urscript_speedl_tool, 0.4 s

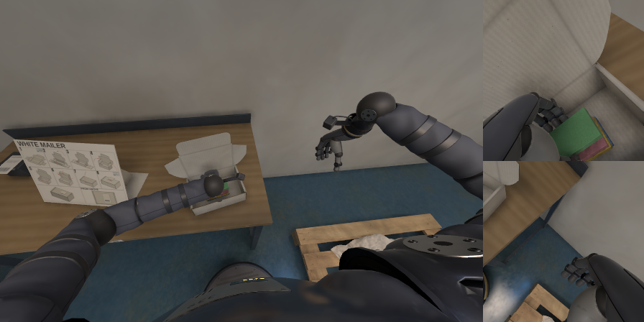R 302 445 347, 8 91 -42, -18 42 89, 72, tips 15 3 125, 21 90 125, 4 90 125, -13 91 122, -28 93 108. L -113 650 368, 0 100 2, 32 2 -95, 48, tips 15 -14 125, 21 -78 125, 4 -77 125, -12 -77 121, -28 -75 109. Base. Head -12 52. Camera 1519, 0 78 62, 100 0 0

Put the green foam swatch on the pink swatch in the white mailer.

speedl(in_tool([0.000, 0.000, 0.000, 0.00, 0.00, 0.00]), a=5) # right
rq_move(62) # right
set_thumb([0.000, 0.000, 0.000]) # right
set_index([0.000, 0.000, 0.000]) # right
set_middle([0.000, 0.000, 0.000]) # right
set_ring([0.000, 0.000, 0.000]) # right
set_little([0.000, 0.000, 0.000]) # right
speedl(in_tool([0.000, 0.001, 0.031, -0.01, -0.01, 0.00]), a=5) # left
rq_move(132) # left
set_thumb([0.000, 0.000, 0.000]) # left
set_index([0.000, 0.000, 0.000]) # left
set_middle([0.000, 0.000, 0.000]) # left
set_ring([0.000, 0.000, 0.000]) # left
set_little([0.000, 0.000, 0.000]) # left
set_base([0.000, 0.000, 0.000])
set_head([0.00, 0.00])
